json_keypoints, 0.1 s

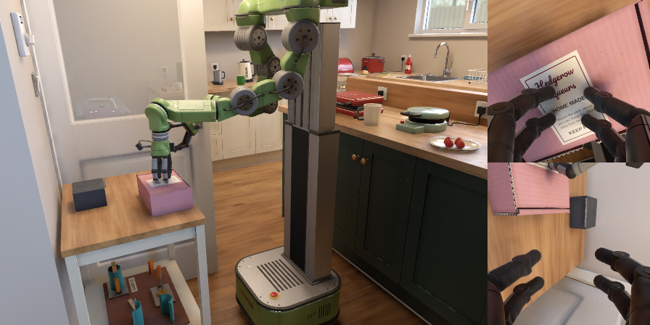R 504 -136 981, 84 3 -54, 54 2 84, 62, tips 18 -39 147, 18 39 147, -18 39 147, -18 -39 146. L 581 46 897, 4 0 -100, -41 -91 -2, 32, tips 19 24 147, 18 -24 146, -18 -23 147, -18 24 146. Base. Camera 836 1347 1394, -39 -86 -33, -91 42 -3
{"right": {"points": [402.8, -138.8, 1045.9, 481.3, -136.4, 946.4, 525.7, -134.6, 1015.2], "thumb": [18.3, -39.1, 146.6], "index": [18.4, 38.7, 146.8], "middle": [-18.4, 38.7, 146.5], "ring": [-18.4, -39.1, 146.2]}, "left": {"points": [576.2, 46.3, 1016.8, 570.0, 22.6, 896.4, 591.5, 70.3, 897.3], "thumb": [18.6, 24.4, 146.8], "index": [18.4, -23.9, 146.4], "middle": [-18.4, -23.3, 146.5], "ring": [-18.4, 23.8, 146.3]}, "base": [0.0, 0.0, 0.000]}

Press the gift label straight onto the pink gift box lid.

{"right": {"points": [403.8, -138.9, 1045.3, 482.1, -136.5, 945.6, 526.7, -134.8, 1014.6], "thumb": [18.3, -39.0, 146.8], "index": [18.4, 39.1, 146.9], "middle": [-18.4, 38.6, 146.6], "ring": [-18.4, -39.2, 146.2]}, "left": {"points": [573.8, 46.8, 1017.9, 567.3, 22.9, 897.6, 588.8, 70.6, 898.3], "thumb": [18.7, 24.0, 146.5], "index": [18.4, -24.0, 146.4], "middle": [-18.4, -23.8, 146.9], "ring": [-18.4, 23.8, 146.4]}}
